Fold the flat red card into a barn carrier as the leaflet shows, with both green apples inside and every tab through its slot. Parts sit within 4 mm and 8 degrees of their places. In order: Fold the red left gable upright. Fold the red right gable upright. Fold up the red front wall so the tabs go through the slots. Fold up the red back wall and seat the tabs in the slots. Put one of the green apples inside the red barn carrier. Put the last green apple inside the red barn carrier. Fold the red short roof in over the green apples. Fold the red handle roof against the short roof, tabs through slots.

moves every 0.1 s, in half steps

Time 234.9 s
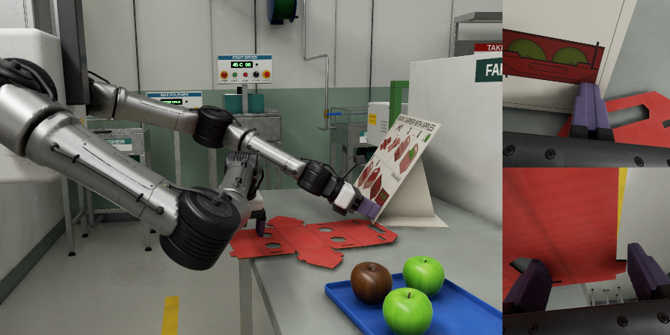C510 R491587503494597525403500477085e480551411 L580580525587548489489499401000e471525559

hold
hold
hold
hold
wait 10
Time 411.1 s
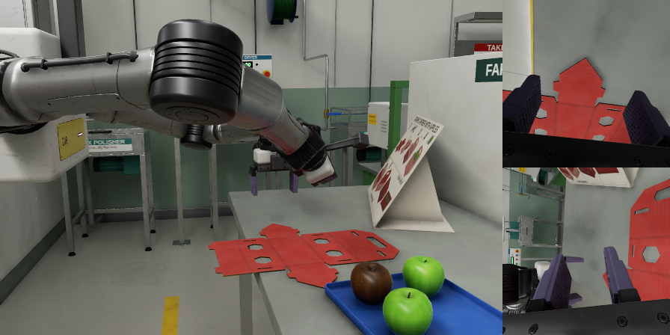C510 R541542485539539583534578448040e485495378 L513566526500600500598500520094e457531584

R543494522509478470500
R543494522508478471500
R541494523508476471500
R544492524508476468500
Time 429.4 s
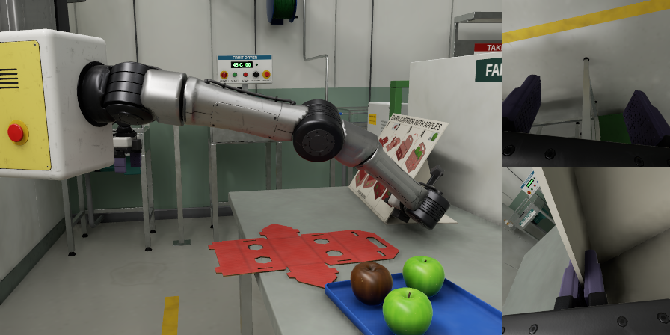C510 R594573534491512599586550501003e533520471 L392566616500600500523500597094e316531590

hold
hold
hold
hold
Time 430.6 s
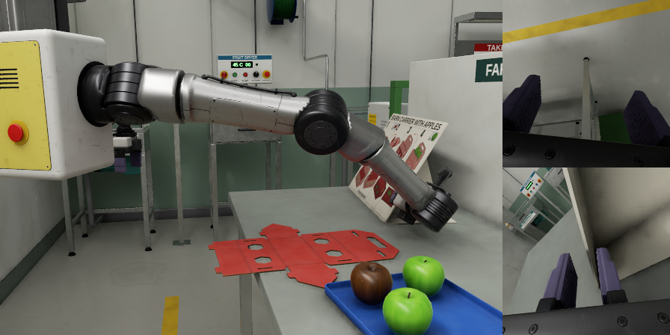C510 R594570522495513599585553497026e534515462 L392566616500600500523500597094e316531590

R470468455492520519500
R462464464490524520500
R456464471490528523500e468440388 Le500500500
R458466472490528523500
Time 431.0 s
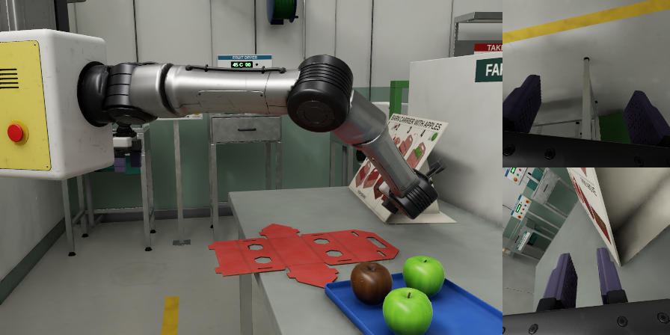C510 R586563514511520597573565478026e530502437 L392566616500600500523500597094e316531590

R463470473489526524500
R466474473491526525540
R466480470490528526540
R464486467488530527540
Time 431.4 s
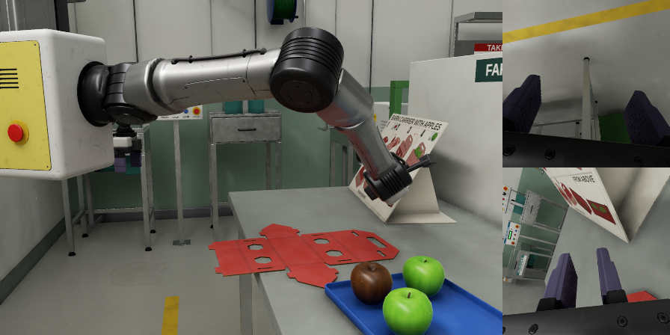C510 R578558508526531591553574459027e522492422 L392566616500600500523500597094e316531590

R466492463487534528540
R466494463488536530540
R467498462488538533540
R467502462486538534540
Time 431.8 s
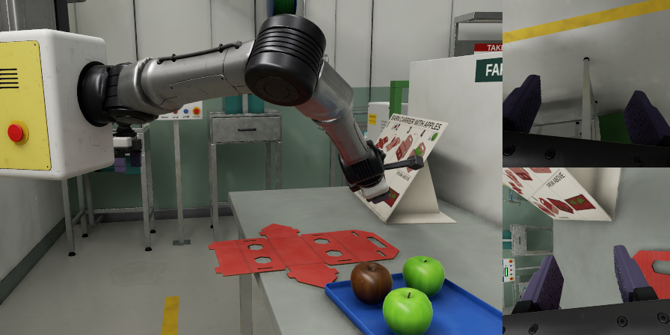C510 R571557499540547578522578442063e513490410 L392566616500600500523500597094e316531590

R467506462485536532535
R465506462486536531500
R466506460486536531500
R466506460485536532500
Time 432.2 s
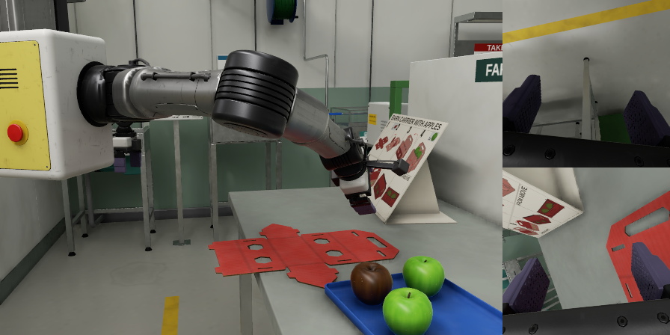C510 R564558491546565561487573433094e502501398 L392566616500600500523500597094e316531590

R467504462486538534500
R466504460488538533500
R465504462486538531500
R465504462485538532500
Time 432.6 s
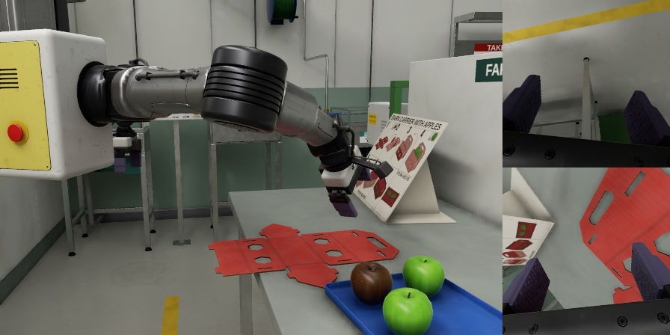C510 R556558483543581540451558435094e498500395 L392566616500600500523500597094e316531590

R465504462485536532500e497484500
R465504462486536534500e497486500
R462504461488536533500
R462502461486538531500
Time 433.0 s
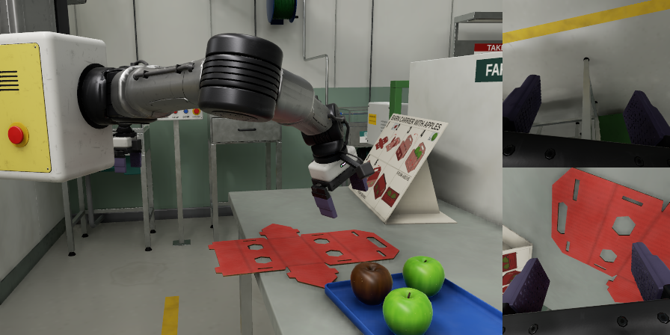C510 R549559475532592524426540445094e497496394 L392566616500600500522500597094e316532590

R462502461485538532500
R463502463486536534500e501484502
R460502463488536533500e500488503
R462502464486536531500e500486503
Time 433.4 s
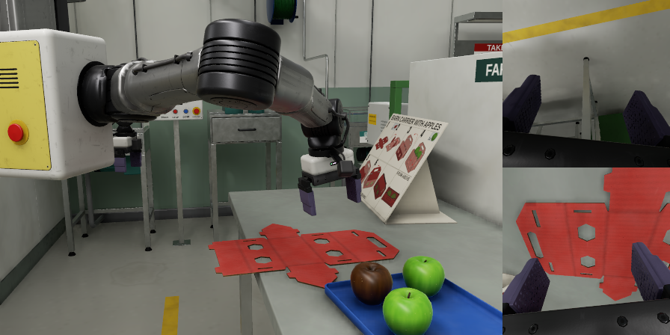C510 R541559467513599508407515466094e497492394 L392566616500600500523500597094e316531590

R469502471489528524500e500490503
R480498480494520518500
R490500490496510511500
hold
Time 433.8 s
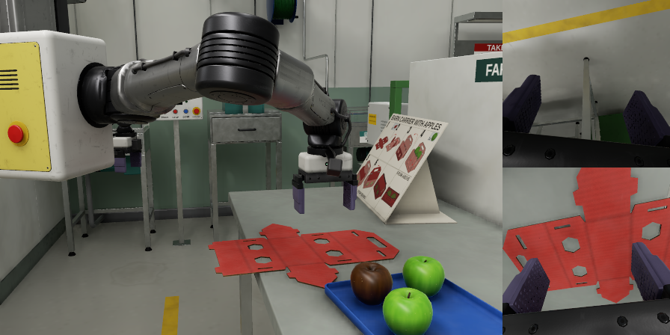C510 R536559462500600500402500481094e496490394 L392566616500600500523500597094e316532590

R500500500500500500500
hold
hold
R501500504
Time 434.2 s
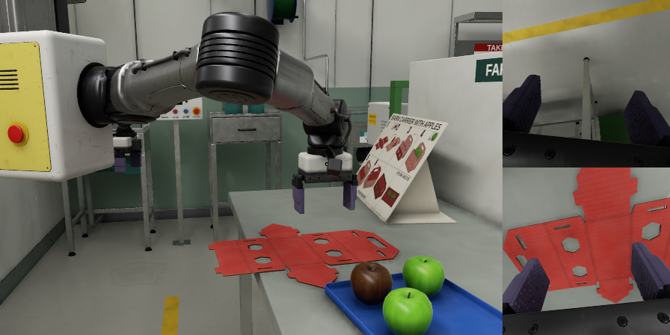C510 R536559462500600500402500481094e496490394 L392566616500600500523500597094e316532590

B500500499
R502500506 B500500498
R501500507500498500500 B500500496
R500500510 B500500496
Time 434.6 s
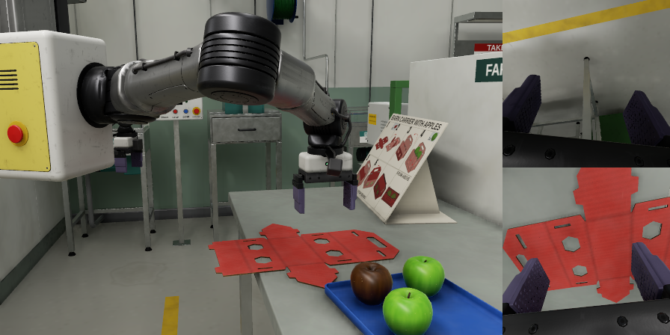C510 R536559463500600500402500481094e497490394 L393566616500600500523500597094e316532590

R500500510500498500500 B500500495
R501500512500498500500 B500500494
R501500514500496500500 B500500493
R502500519 B500500492
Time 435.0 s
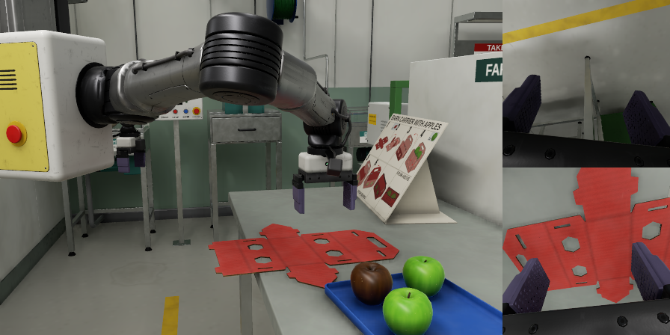C510 R536559463500600500402500480094e498490394 L396566616500600500525500597094e318532591

R502500522500496500500 B500500491
R502500522500496500500 B500500490
R503500523500496500500 B500500490
R503500523500496500500e518510514 B500500489
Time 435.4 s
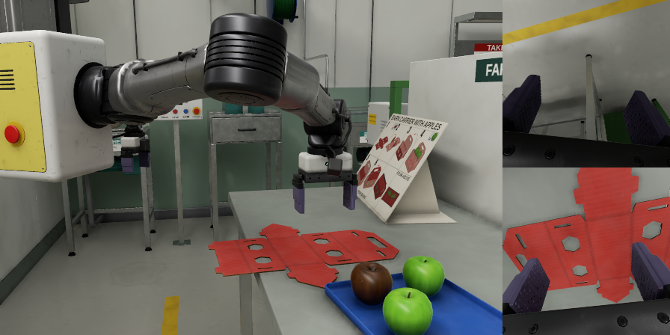C510 R536559463500600500402500481094e499490393 L400566615500600500528500596094e322532593

R503500526500494500500 B500500488
R501500530500494500500 B500500487
R502500532500494500500 B500500486
R503500533500494500500 B500500485
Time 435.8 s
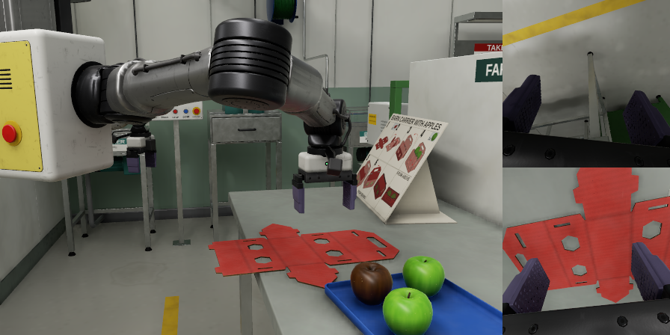C510 R536559463500600500402500480094e501492392 L406566614500600500532500595094e326532595

R503500533500494500500 B500500485
R502500534500494500500 B500500484
R504500538500494500500 B500500483
R504500538500492500500 B500500482
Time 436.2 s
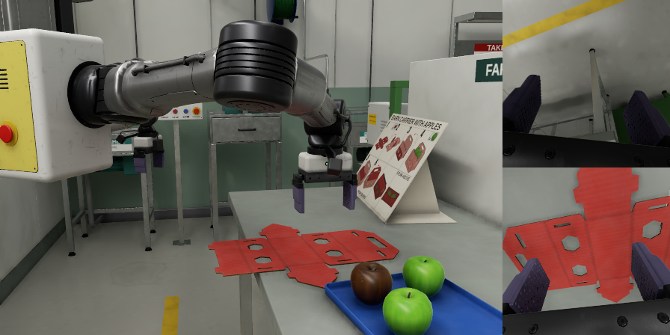C510 R536559463500600500402500480094e502493391 L412566613500600500536500593094e332532598

R504500540500492500500e529512528 B500500482
R502500542500492500500e531514529 B500500481
R502500544500492500500e530512525 B500500481
R503500543500492500500 B500500480
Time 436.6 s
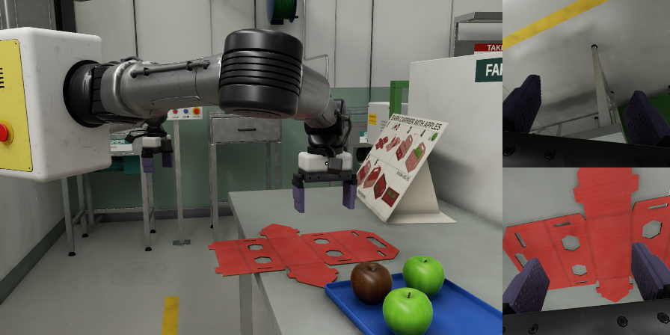C510 R536559463500600500402500480094e504495390 L419566612500600500541500591094e339531600

R503502546500492500500 B500500479
R503500549500492500500 B500500478
R503500549500490500500 B500500478
R503500549500490500500 B500500478
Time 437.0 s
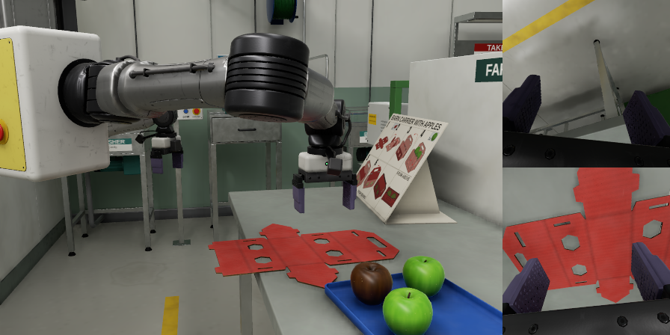C510 R536560464500600500402500480094e506496390 L429566608500600500547500588094e347531603

R503500549500490500500 B500500478
R504500550500490500500 B500500477
R505500552500490500500 B500500476
R504500553500492500500 B500500476
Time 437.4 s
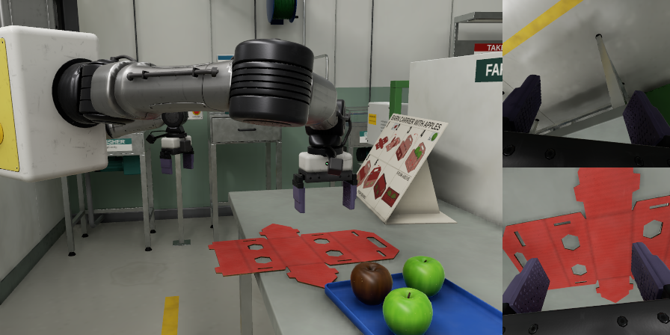C510 R536560464500600499402500479094e507498389 L437566605500600500553500585094e356531605

R504500553500492500500 B500500476
R502500554502490499500 B500500476
R502500554502488499500 B500500475
R502500554500490500500 B500500475
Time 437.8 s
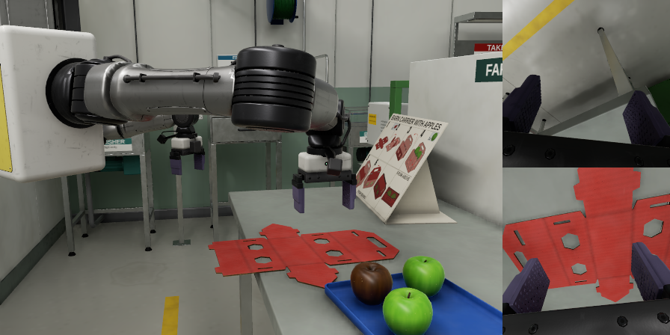C510 R536560464500600500402500479094e508500389 L446566601500600500559500581094e365531607

R505500555500490500500 B500500475
R503500556500490500500 B500500475
R503500556500490500500 B500500474
R503500556500490500500 B500500474
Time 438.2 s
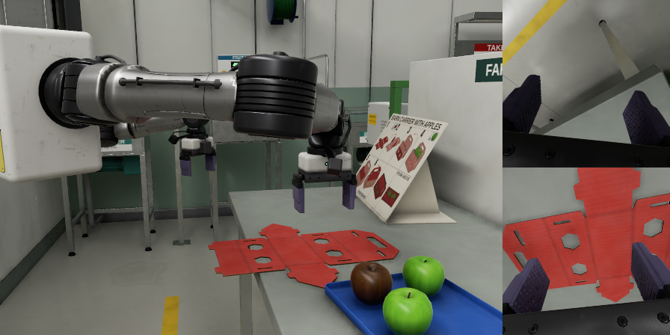C510 R536560465500600500402500480094e508502388 L456566595500600500565500576094e375531608

R503500556500488500500 B500500474
R503500559500488500500 B500500474
R503500559500490500500 B500500474
R503500556500490500500 B500500474
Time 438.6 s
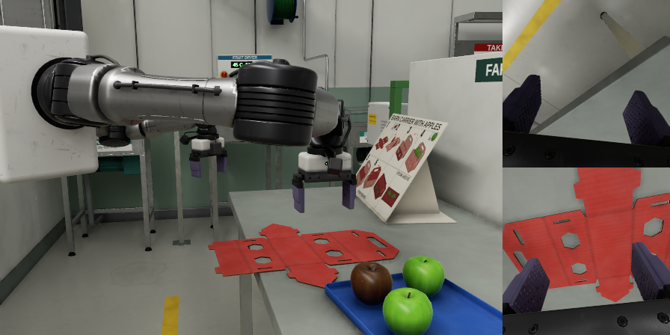C510 R536560465500600500402500479094e508504389 L464566590500600500570500571094e385531608

R503500556500490500500 B500500475
R503500556502490499500 B500500475
R503500556503490500500 B500500475
R502500554501490502500 B500500474
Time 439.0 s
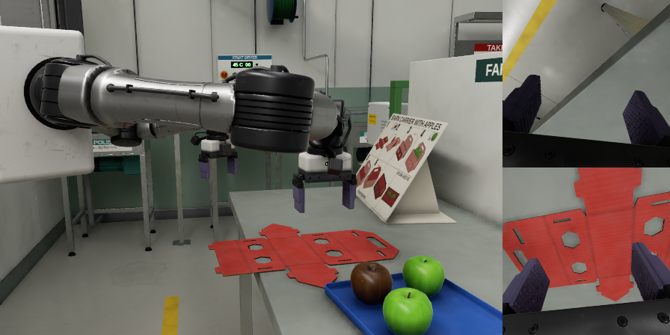C510 R536560465500600500402500479094e507506389 L474566583500600500576500565094e395531607

R502500554500490500500 B500500475
R502500554500490500500e526502549 B500500475
R502500554500490500500e526496549 B500500476
R504500553500490500500e523500545 B500500476
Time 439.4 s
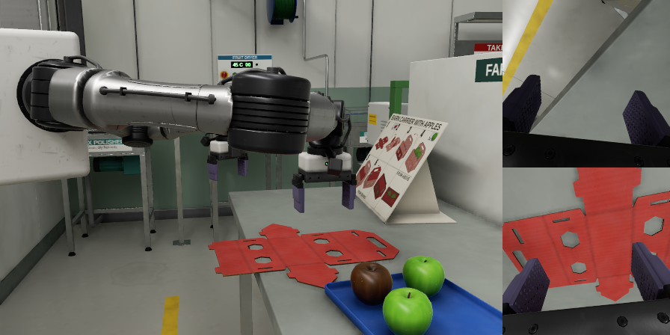C510 R536560466500600500402500479094e506507389 L481566576500600500581500559094e405532606

R502500552500490500500 B500500476
R502500552500490500500 B500500476
R502500552500490500500 B500500477
R503500549500490500500 B500500478
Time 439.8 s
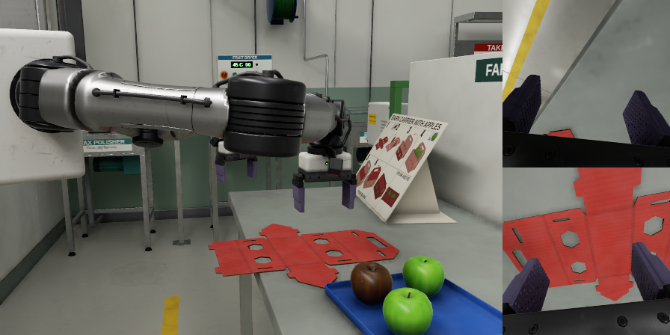C510 R536559466499600500402499479094e505508390 L488566568500600500585500553094e414531604

R503500549500490500500 B500500478
R503500546500492500500 B500500478
R503500546502492499500 B500500479
R502500544502492499500 B500500480
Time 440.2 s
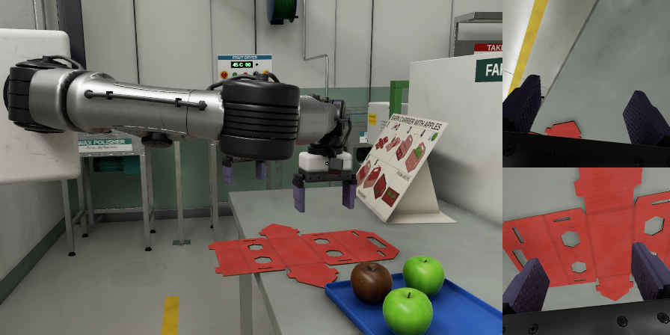C510 R536559466500600500402500478094e503509391 L494566561500600500588500548094e422532602

R502500544500492500500 B500500480
R502500542500492500500 B500500481
R502500542500492500500 B500500481
R503500539500492500500 B500500482
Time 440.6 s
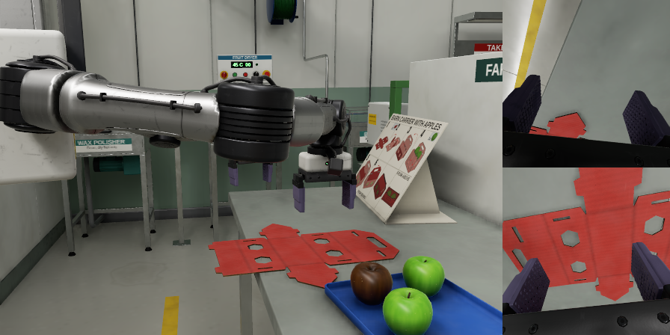C510 R536560466500600500402500478094e501509392 L499566555500600500591500542094e430532599

R501500537500494500500 B500500483
R503500536500494500500 B500500484
R503500536500494500500 B500500484
R500500533500494500500e511496530 B500500485
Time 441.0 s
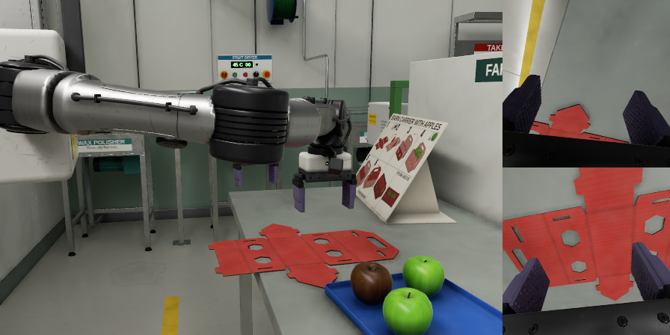C510 R536560466500600500402500478094e500510393 L502566550500600500592500539094e436532597

R501500530500494500500e509492524 B500500486
R501500530500494500500 B500500486
R501500527500494500500 B500500487
R503500526 B500500488
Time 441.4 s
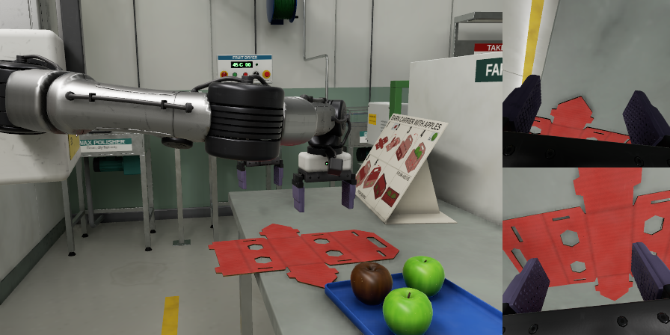C510 R536559466499600500402499478094e498509394 L505566544500600500594500534094e441532594

R503500523500496500500 B500500489
R500500523500496500500 B500500490
R500500520500496500500 B500500491
R502500519500496500500 B500500492
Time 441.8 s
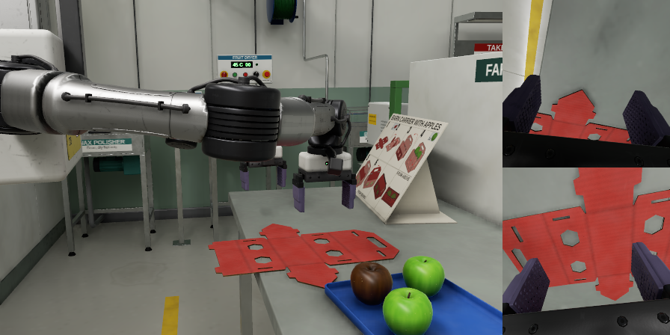C510 R536559466499600500402499479094e497509394 L507566541500600500595500532094e444532593

R501500517 B500500493
R501500514499498498500 B500500493
R501500512 B500500494
R500500510500498500500 B500500495
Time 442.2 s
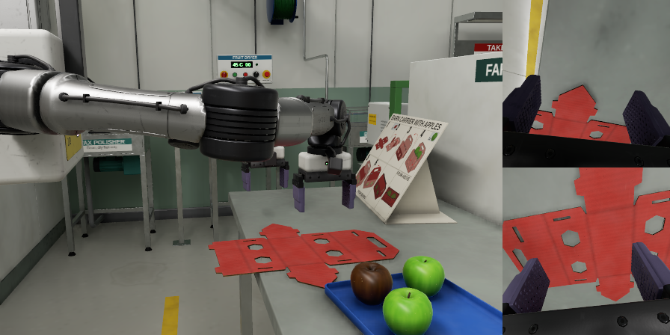C510 R536559466500600499402500479094e496509395 L508566538500600500595500530094e447532591

R501500507 B500500497
R499500506 B500500497
R500500503500498500500
R500500503
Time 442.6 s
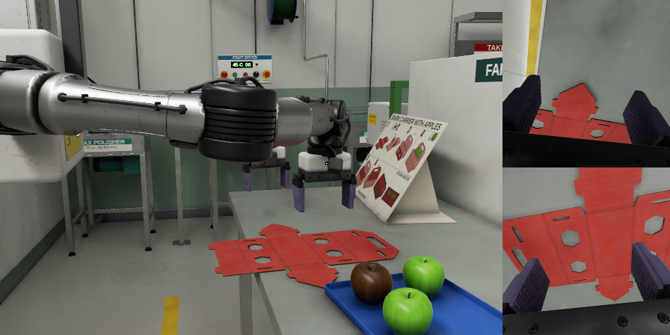C510 R536559466500600500402500478094e496510395 L509566537500600500596500529094e448532591

hold
hold
hold
L504512486500502500500
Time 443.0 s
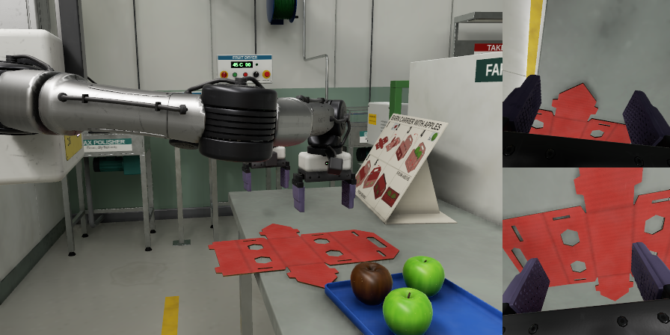C510 R536559467500600500402500478094e496510395 L509566537500600500596500529094e448532591

L509528470500504500500
L513546449500506500500
L518558435500508500500
L520566431500510500500
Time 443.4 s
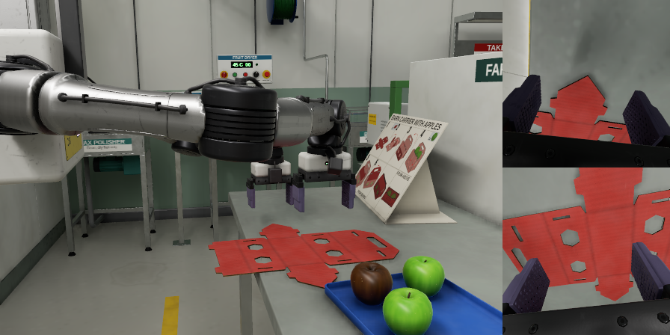C510 R536560466500600500402500478094e496510395 L512576526500600500597500524094e451536583

L519564440500510500500
L512552463
L504538486
L502526499
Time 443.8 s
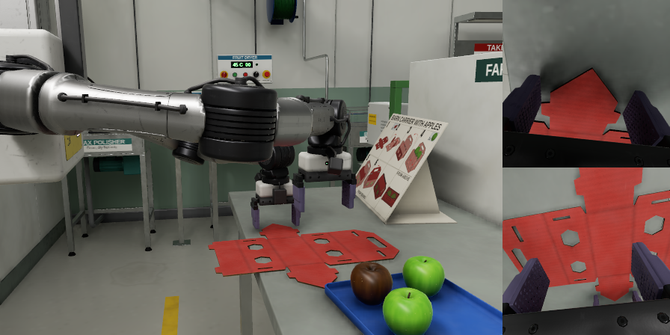C510 R536559466500600500402500478094e496510395 L514586519500600500598500521094e454541574

L500518500
hold
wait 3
L499500498
L500500497500500500496
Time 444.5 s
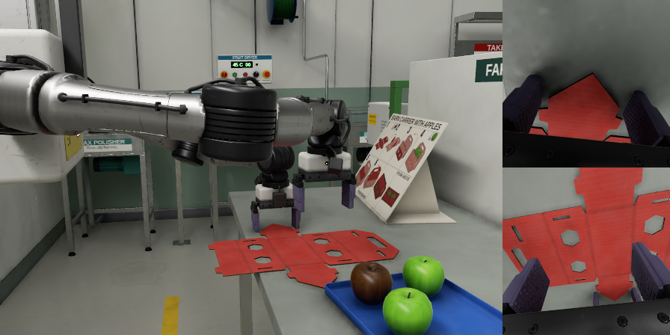C510 R536559466500600500402500478094e496510395 L514588519500600500598500521094e453542574

L500500497
hold
L500500500500500500496
hold
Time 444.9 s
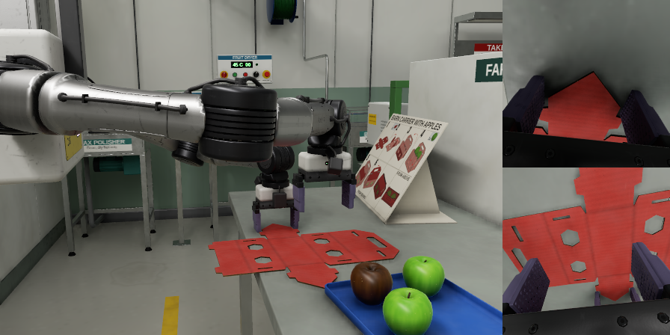C510 R536559466500600500402500478094e496510395 L514588519500600500598500521086e454542574

L500500500500500500496
hold
L500500500500500500496
hold
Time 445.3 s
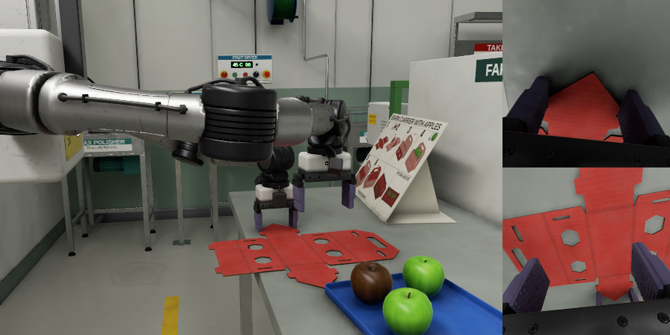C510 R536559466500600500402500478094e496510395 L514588519500600500598500521078e454542574

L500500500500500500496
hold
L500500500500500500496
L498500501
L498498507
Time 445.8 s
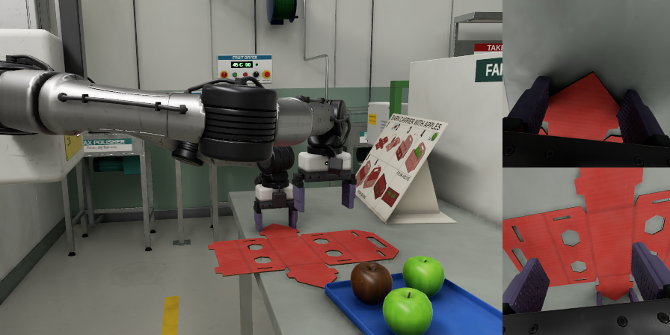C510 R536559466500600500402500478094e496510395 L514588519500600500598500521078e454542574

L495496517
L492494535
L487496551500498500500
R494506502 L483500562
